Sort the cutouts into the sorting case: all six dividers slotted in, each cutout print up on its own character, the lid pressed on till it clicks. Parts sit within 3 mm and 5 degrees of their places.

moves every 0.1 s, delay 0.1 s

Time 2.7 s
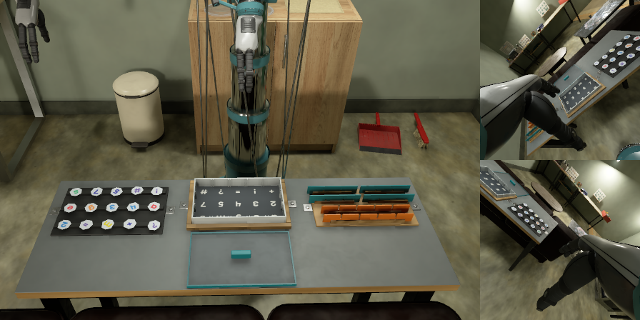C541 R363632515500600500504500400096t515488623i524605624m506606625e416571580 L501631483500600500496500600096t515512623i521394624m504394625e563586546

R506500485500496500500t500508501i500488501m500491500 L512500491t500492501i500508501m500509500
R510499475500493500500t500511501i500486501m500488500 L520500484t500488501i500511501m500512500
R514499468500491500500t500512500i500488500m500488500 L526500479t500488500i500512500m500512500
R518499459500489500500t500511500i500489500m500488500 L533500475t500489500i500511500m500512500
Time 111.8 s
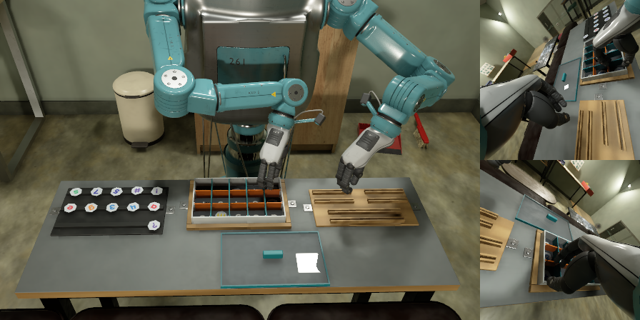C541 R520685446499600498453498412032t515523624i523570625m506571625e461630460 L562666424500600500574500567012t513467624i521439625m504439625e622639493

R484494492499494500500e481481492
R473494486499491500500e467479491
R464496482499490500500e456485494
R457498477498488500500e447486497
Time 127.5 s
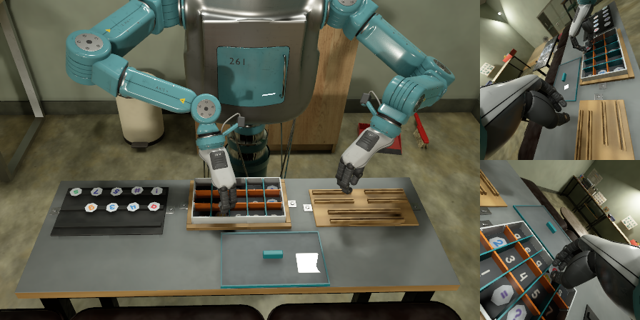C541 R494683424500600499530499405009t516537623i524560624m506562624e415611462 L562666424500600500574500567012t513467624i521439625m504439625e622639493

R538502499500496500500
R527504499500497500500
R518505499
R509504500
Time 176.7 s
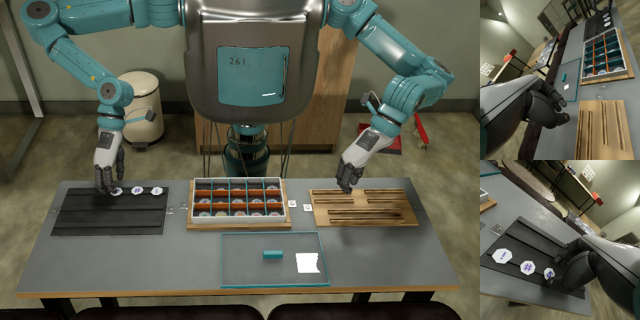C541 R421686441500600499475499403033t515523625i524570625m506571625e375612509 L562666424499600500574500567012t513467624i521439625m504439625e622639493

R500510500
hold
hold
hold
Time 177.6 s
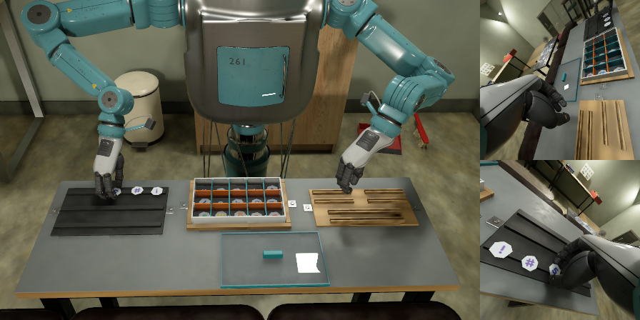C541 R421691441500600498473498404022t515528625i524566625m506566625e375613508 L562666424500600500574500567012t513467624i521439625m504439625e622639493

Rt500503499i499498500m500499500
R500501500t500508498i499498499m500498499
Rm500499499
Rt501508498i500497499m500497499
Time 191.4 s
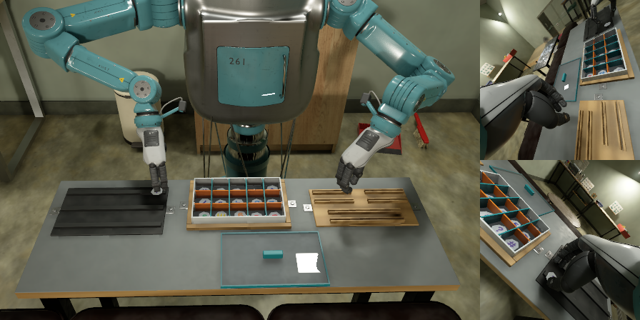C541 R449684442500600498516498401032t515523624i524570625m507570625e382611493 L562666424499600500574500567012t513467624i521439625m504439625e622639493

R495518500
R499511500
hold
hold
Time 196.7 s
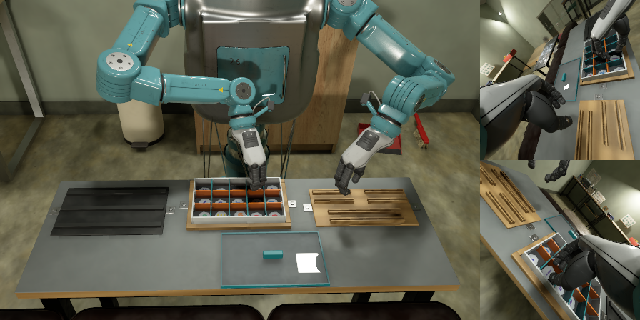C541 R509685445501600499526498403022t516530623i524566625m507567625e432619458 L562666424500600500574500567029t515475624i521431625m504431625e622639493

Ri500503500
Rt500499500
R499499500 L499500500
R491495500499497500500 L492499498502498499500
R481491500499493499500e473488506 L483499495503496498500
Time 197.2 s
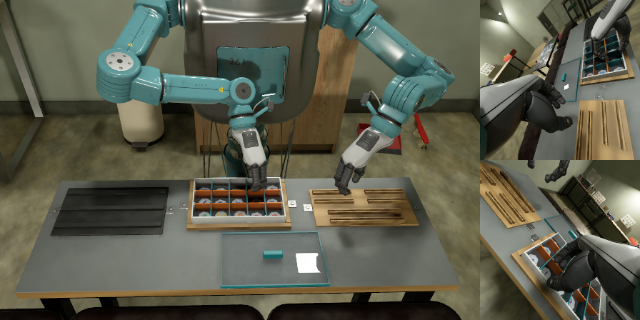C541 R509685445501600499526498403032t515523624i524571625m507571625e431619458 L562666424500600500574500567029t515475624i521431625m504431625e622639493

R468490499498490499500e458485512 L471498492505493496500
R459491498498488499500e447485519 L462498490506490494500
R452493499498486499500e438486529 L453498487508488493500
R448493499498485498500e435485539 L447497485509487493500
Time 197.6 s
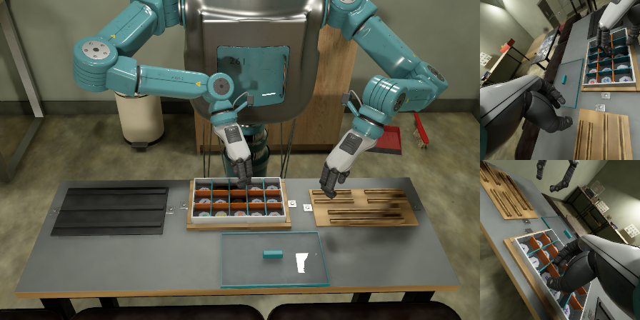C541 R497681445502600496538496408032t515523624i524571625m507571625e416614463 L551665421504600507567492574029t515475624i521431625m504431625e613639484

R445494499498484498500e438485548 L448496485508487493500
R445494499498484498500e444486554 L453497487507488493500
R445493499498484499500e452485557 L463498490506491495500
R446494499498484499500e461490557 L473499493504493496500
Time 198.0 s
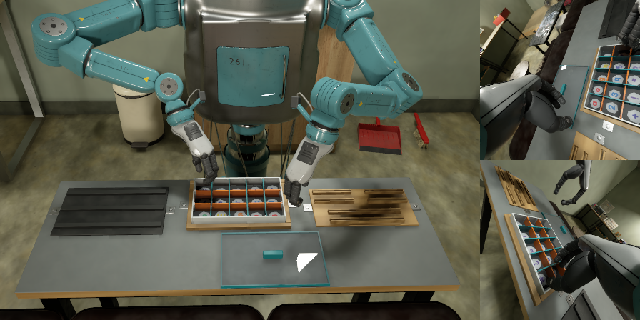C541 R475678444506600493558491419032t515523624i524571625m507571625e390608482 L531664416512597521551476583029t515475624i521431625m504431625e590635469

R452494498498485498500e471497551 L486500496
R458495498498487498500e480501542
R467496498498490499500e487505532 L500500499500500500500
R475496499498492500500e492506523
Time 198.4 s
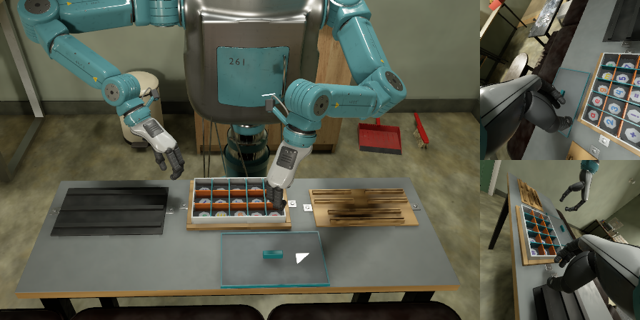C541 R454676444510599492573487433032t515523624i524571625m507571625e377606503 L523664414514596526544471585029t515475624i521431625m504431625e581632465

R485499500499495500500
R494500500
hold
hold
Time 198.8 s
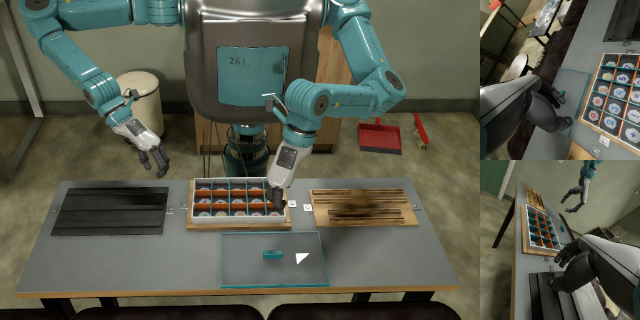C541 R447675443512599491578485439032t515523624i524571625m507571625e374608510 L523664414514596526544471585029t515475624i521431625m504431625e581632465

hold
Rt503501500i501503501
Rt526514498i501516501m500510503
Rt547534487i503545492m500533503
Rt548552470i502560479m499564490
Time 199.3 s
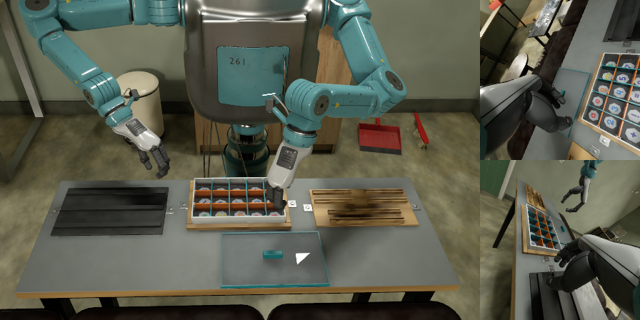C541 R447675443511599491578486439033t522525625i524576626m507573626e374608510 L523664414514596526545471585029t515475624i521431625m504431625e581632465

Rt524561457i502553473m498563482
Rt496552460i500526482m498547476
Ri500509492m498517488
Rt489514489i500505494m499509492
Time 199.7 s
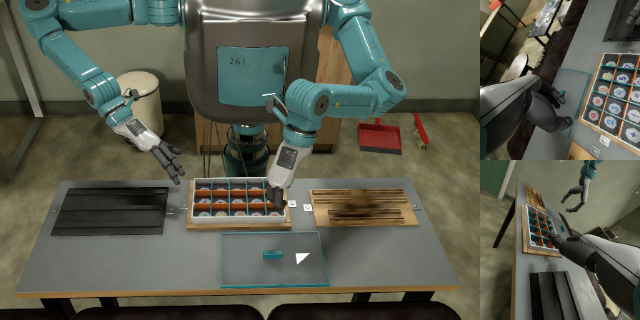C541 R447675443511599491578486439036t569590584i527638603m505643612e374608510 L523664414514596526545471585029t515475624i521431625m504431625e581632465

Rt494505497m500505494
Ri498498503
Ri497498503m500501498
hold
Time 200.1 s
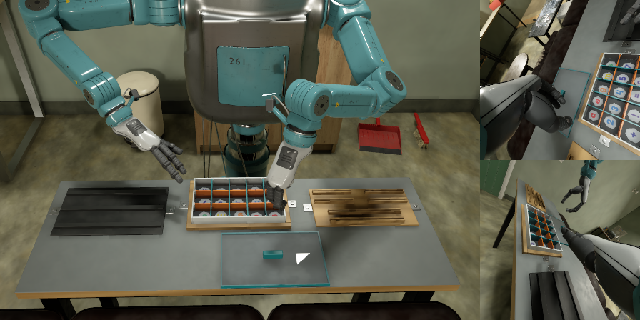C541 R447675443511599491578486439028t557604573i527643598m505651605e374608510 L523664414514596526545471585029t515475624i521431625m504431625e581632465

Ri498496504
Ri499496505
hold
Ri500497503
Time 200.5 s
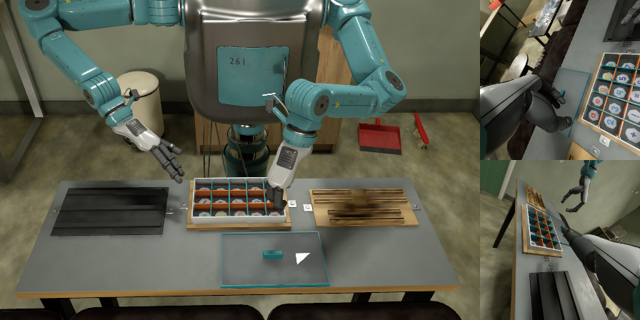C541 R447675443511599491578486439025t556604574i524638604m504650606e374608510 L523664414514596526545471585029t515475624i521431625m504431625e581632465

Ri499495505
Ri499495504
Ri499496504
Ri500497502
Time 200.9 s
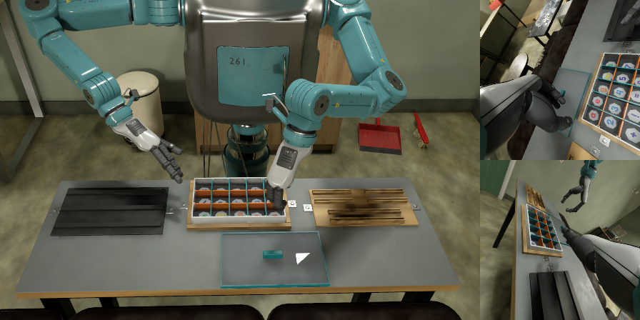C541 R447675443511599491578486439022t556604574i523632609m504650606e374608510 L523664414514596526545471585029t515475624i521431625m504431625e581632465

Ri500497502
Ri500494504
R501500500i500493505
R507501501i500493504
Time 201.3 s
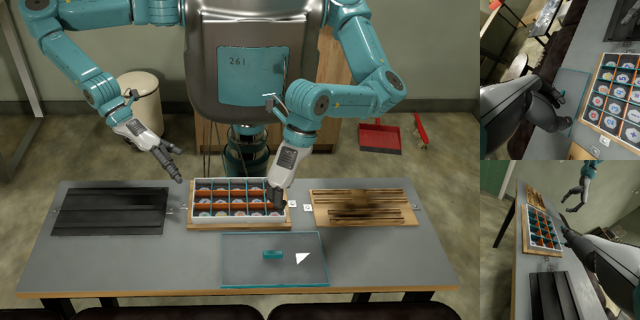C541 R447675443511599491578486439018t556604574i522624615m504650606e374608510 L523664414514596526545471585029t515475624i521431625m504431625e581632465

R515502503i500493504e503502491
R526504504i500496502e506504483
R536506505500499499500i500497502e510504474
R546508507499499499500i499494503
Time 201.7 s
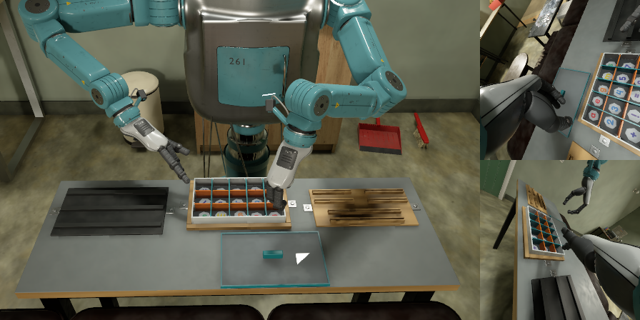C541 R453676444511599491578486439014t556604574i522616620m504650606e376608506 L523664414514596526544471585029t515475624i521431625m504431625e581632465

R552509509i499494503
R555509509499500498500
R556509509i500495502
R556509509498500498500
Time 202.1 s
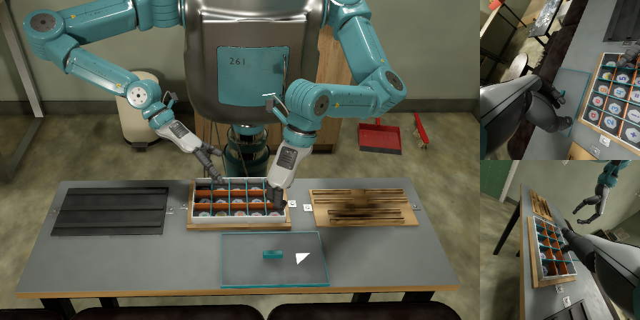C541 R474680448512599491578485440010t556604574i521608623m504650606e384613490 L523664414514596526544471585029t515475624i521431625m504431625e581632465

R556509509498500498500e538526463
R552508508e540524468
R546507507499500498500e539522474
R537506507e532518482
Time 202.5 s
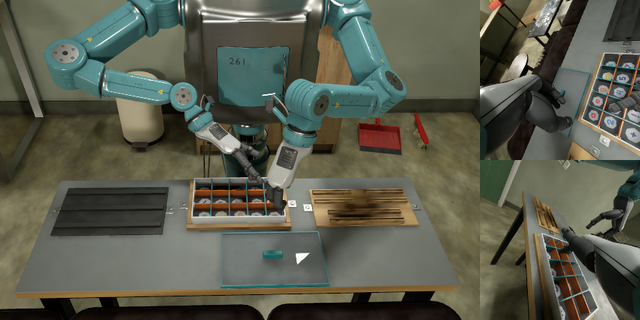C541 R497683451514598489578482440008t556604574i521605624m504650606e400624474 L523664414514596526544471585029t515475624i521431625m504431625e581632465

R527505505e525513488
R515503503e514507494
R506501501
hold
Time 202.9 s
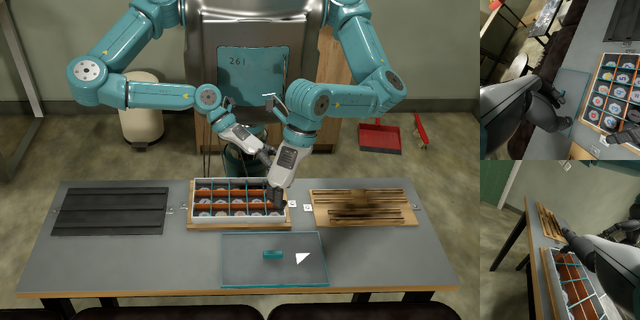C541 R509685453516598488578481440008t556604574i521605624m504650606e410630469 L523663414514596526545471585029t515475624i521431625m504431625e581632465

hold
hold
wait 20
R499506500498500498500
R499513500497500496500
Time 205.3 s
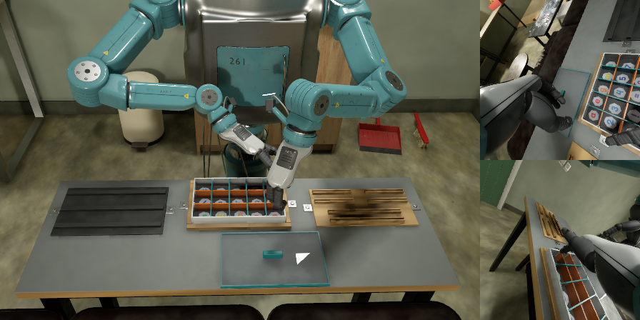C541 R509685453516598488578480440008t556604574i521605624m504650606e410630469 L523664414514596526545471585029t515475624i521431625m504431625e581632465

R499519501496500495500
R499520501495500494500
R499518501495500495500
R499515500497500496500
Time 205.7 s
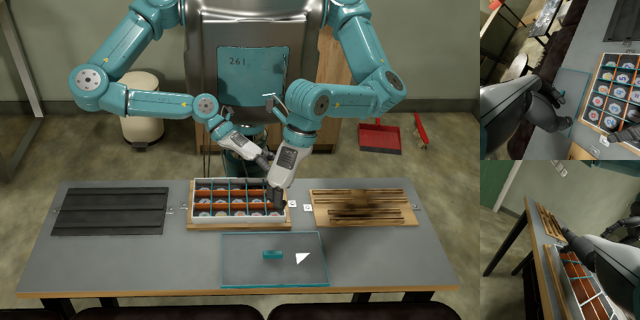C541 R509692454522596483576472442008t556604574i521605624m504650606e408638474 L523664414514596526545471585029t515475624i521431625m504431625e581632465

R499511500
R499509500
R500505499
R499502498499500500500
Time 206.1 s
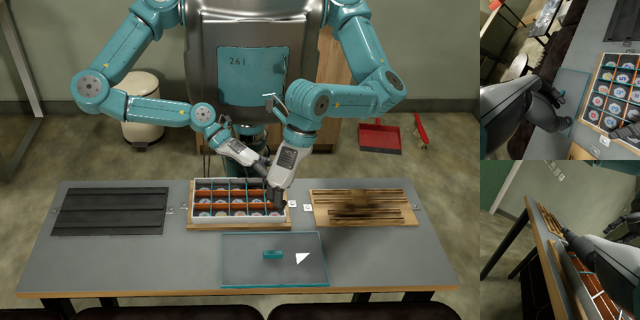C541 R509697453526595481575468442008t556604574i521605624m504650606e407643477 L523664414514596526545471585029t515475624i521431625m504431625e581632465

R498501496
R498500496
R499496497
R500492499e500491494
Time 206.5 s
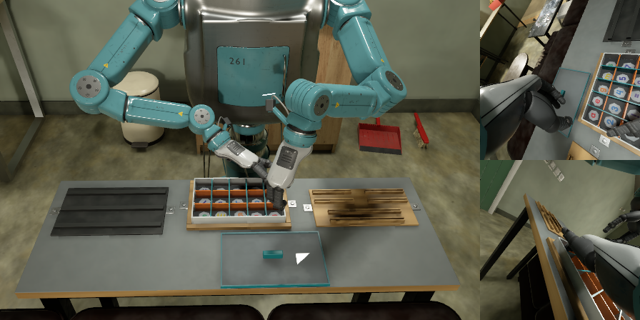C541 R509697452526594480575467443009t556604574i522606624m504650606e406643477 L523664414514596526545471585029t515475624i521431625m504431625e581632465

R500483500
R501477498
R502480486501496500500
R503488474501491500500
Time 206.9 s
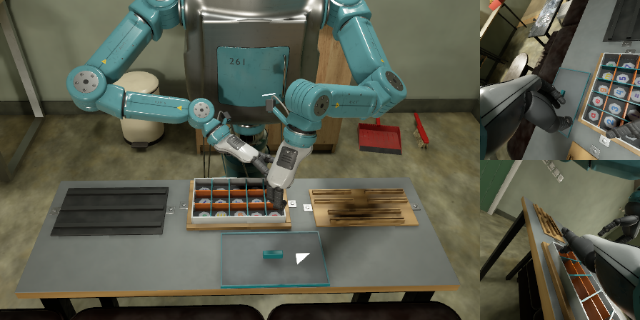C541 R509691452526594480575467443008t556604574i521605624m504650606e406638475 L523664414514596526545471585029t515475624i521431625m504431625e581632465

R503495471500490500500
R502498475500492500500
R501500486 L500500501
R500500494500499500500
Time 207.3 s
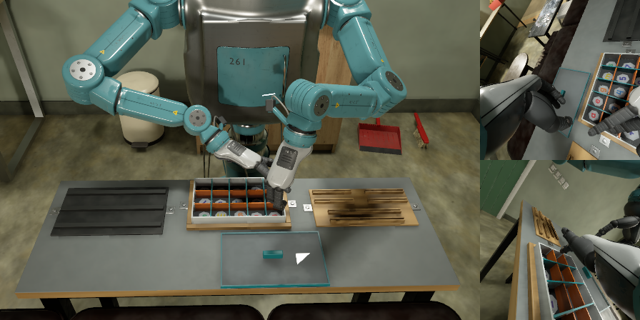C541 R510688441528595483582468452008t556604574i521605624m504650606e408629470 L523664414514596526544471585029t515475624i521431625m504431625e581632465

hold
hold
hold
R500508501
R500516501
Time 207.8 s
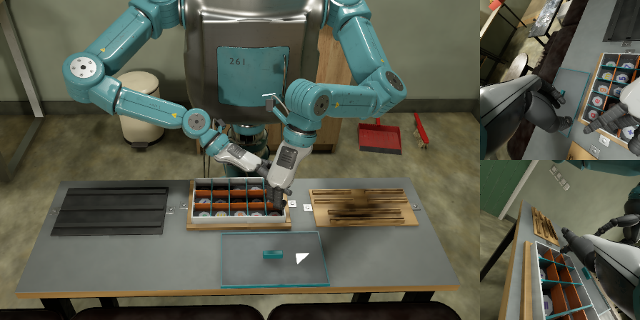C541 R510688440528595484582468453008t556604574i521605624m504650606e408628469 L523664414514596526545471585029t515475624i521431625m504431625e581632465

R501519500
R501517500
R501513501
R500509501500501500500
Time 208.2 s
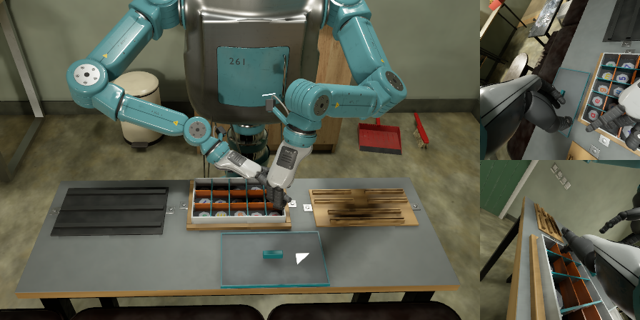C541 R510695440528595484582468453008t556604574i521605624m504650606e409633471 L523664414514596526545471585029t515475624i521431625m504431625e581632465

R502505505500507500500e501514506
R504502510500515500500e503523510
R504501511500519500500i500501500e506527511
R503500507500519500500
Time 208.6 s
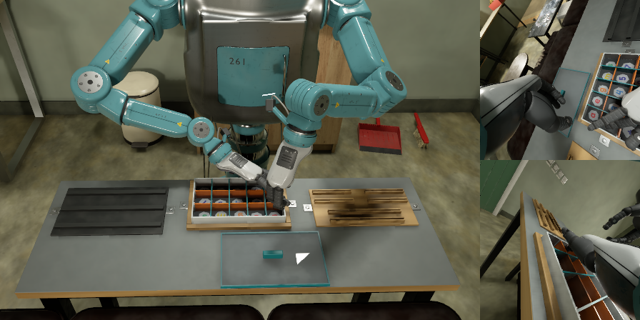C541 R511697442526595481577468445009t556604574i521606624m504650606e410639473 L523664414514596526545471585029t515475624i521431625m504431625e581632465

R506500505500519500500
R509499504500518500500
R508497503500512500500
R504492501
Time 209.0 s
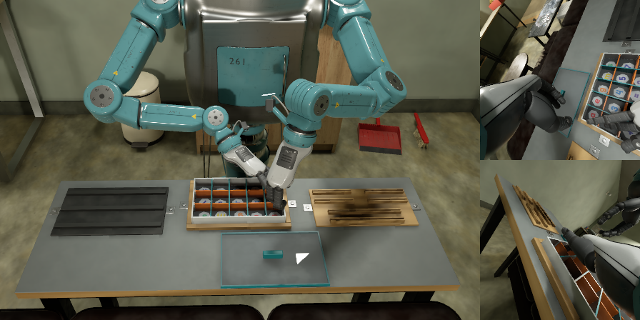C541 R513697444520595475559468426009t556604574i521607624m504650606e416650476 L523664414514596526545471585029t515475624i521431625m504431625e581632465

R500485500
R499479499499499501500e498487492
R498480493499495501500
R497485487500490500500m500503496
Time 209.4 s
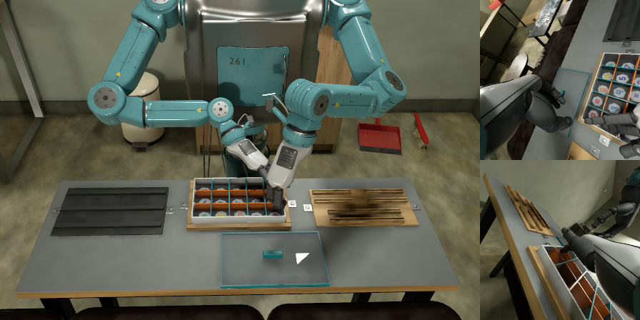C541 R514691444519595474556467424009t556604574i521606624m504650606e417648475 L523663414514596526545471585029t515475624i521431625m504431625e581632465

R494492480501486500500
R492498477500483500500
R492501476500482500500
R493501476501482500500
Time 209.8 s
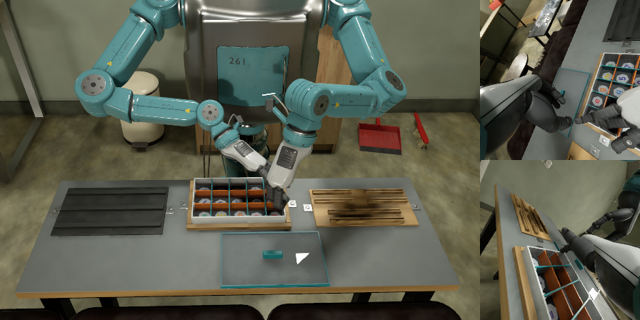C541 R512688437523595478569468436009t556604574i521606624m504650606e412639472 L523664414514596526545471585029t515475624i521431625m504431625e581632465

R494500477501484499500
R494500480500486499500
R496500488
R498499495500497500500
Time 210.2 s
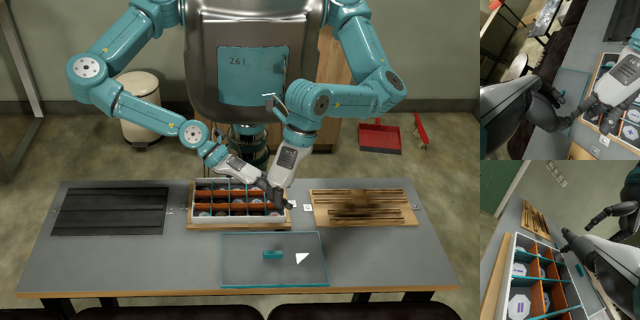C541 R509688428528595484582468454009t556604574i521606624m504650606e411626467 L523664414514596526544471585029t515475624i521431625m504431625e581632465

hold
hold
hold
hold
hold
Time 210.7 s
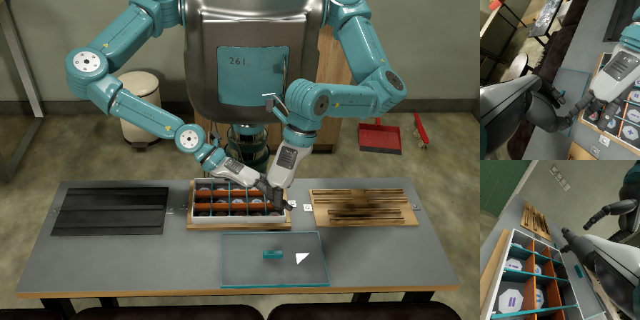C541 R509688427528595485584468456009t556604574i521606624m504650606e411623466 L523664414514596526545471585029t515475624i521431625m504431625e581632465

R501500501
hold
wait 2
R499509500
R499518500500500499500
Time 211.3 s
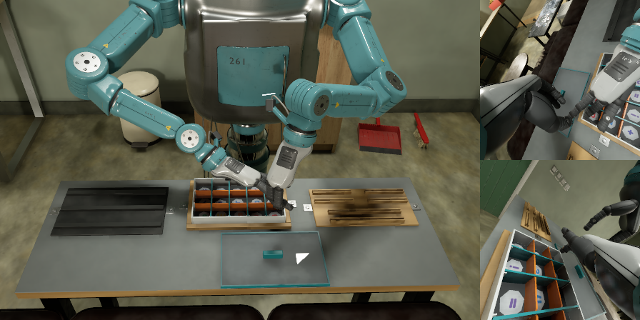C541 R509688427528595485584468456009t556604574i521606624m504650606e411623466 L523664414514596526545471585029t515475624i521431625m504431625e581632465

R499520499
R499518499499500499500
R500514500
R500510502500501500500
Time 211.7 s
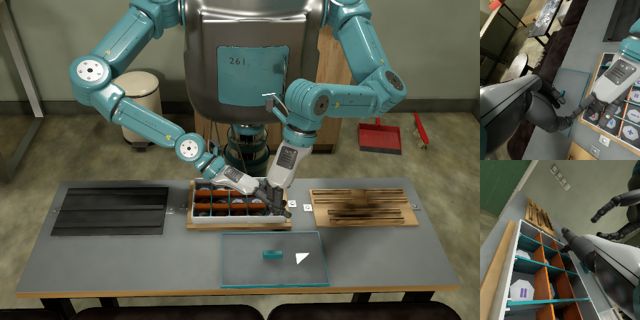C541 R509695427529594484583467456009t556604574i521606624m504650606e412629468 L523664414514596526545471585029t515475624i521431625m504431625e581632465

R501504505500506500500
R502502509500512500500
R503501510500515500500e498533517 L500500500
R505501508500516500500e503529514
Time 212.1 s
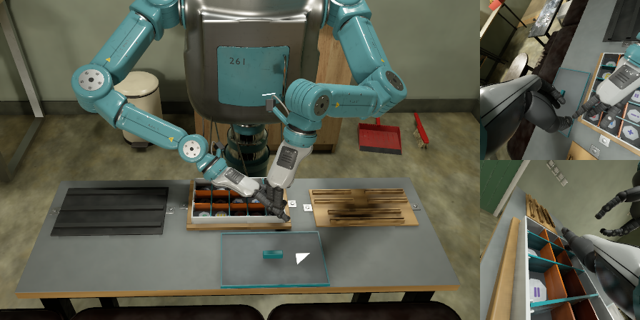C541 R509698429528594482579467449009t556604574i521607624m504650606e411638472 L523664414514596526545471585029t515475624i521431625m504431625e581632465

R507500506499516500500i500499500e508526511
R506500504499516500500i499500500
R503500504500515500500
R501500504500514500500
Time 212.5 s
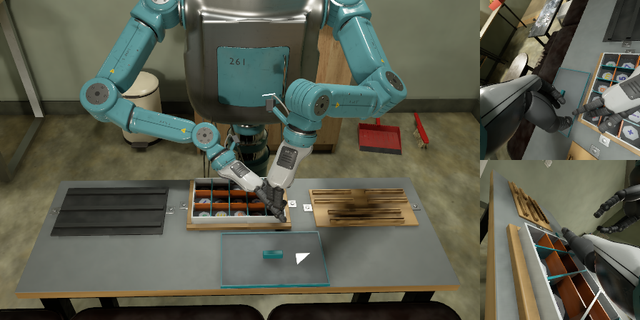C541 R511698431524594476565466432009t556604574i521607624m504650606e413649477 L523664414514596526545471585029t515475624i521431625m504431625e581632465

R501496502500509500500
R501492501
R500486500
R499482501
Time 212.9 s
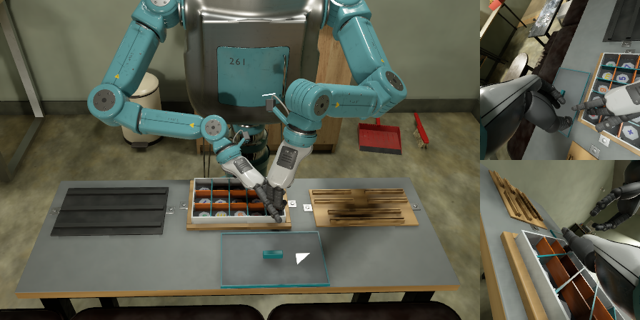C541 R511696432520594473555466424010t556604574i520608623m504650606e416653478 L523664414514596526545471585029t515475624i521431625m504431625e581632465

R494481505500497500500
R488484510500494500500
R482490515500492500500
R480497517500490500500
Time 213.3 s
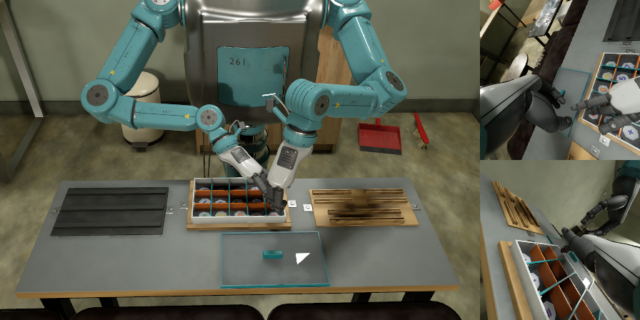C541 R509689434521594474559466426010t556604574i520608623m504650606e412649478 L523664414514596526545471585029t515475624i521431625m504431625e581632465

R481502516500491500500
R485502512500493500500
R492501507
hold
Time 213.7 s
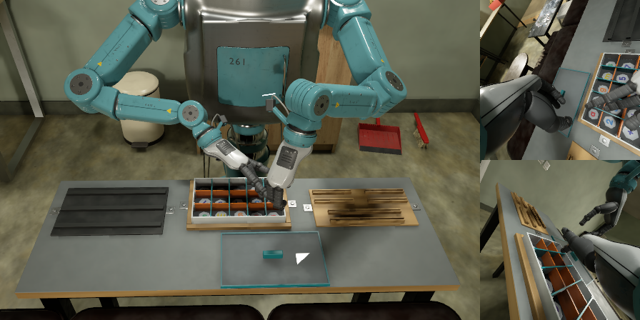C541 R501688441524594476567466434010t556604574i520608623m504650606e402645483 L523664414514596526545471585029t515475624i521431625m504431625e581632465

hold
hold
R500509500e501501500
R501517501
